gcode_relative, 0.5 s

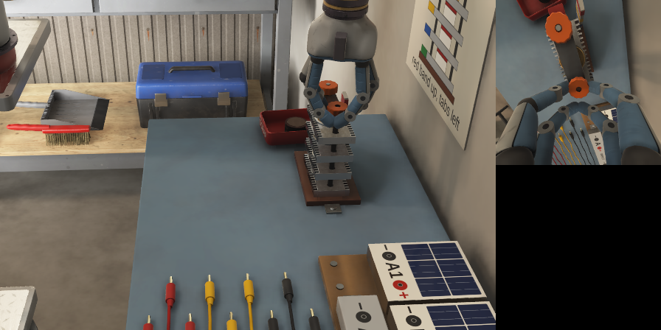R 823 -246 1002, 1 0 -100, 96 -27 1, 23, tips 18 -18 146, 18 20 146, -18 5 146, -18 -5 146. Camera 630 -1082 1455, 7 84 -54, 100 -7 1

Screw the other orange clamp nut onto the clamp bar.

G91 G1 X-11.3 Y14.5 Z-0.1 A0.1 B0.2 C-64.0 S7.9
